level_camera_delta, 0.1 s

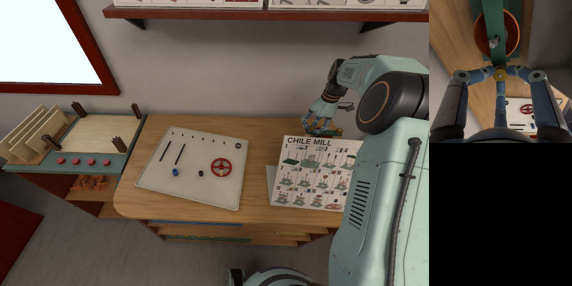R 429 529 522, 3 100 0, -65 2 -76, 22, tips 0 -19 146, 17 9 146, -16 10 145. Base. Camera 701, 0 77 63, 100 0 0

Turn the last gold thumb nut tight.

R500500500502553499485t500507497i490495495m510493495 B500500500
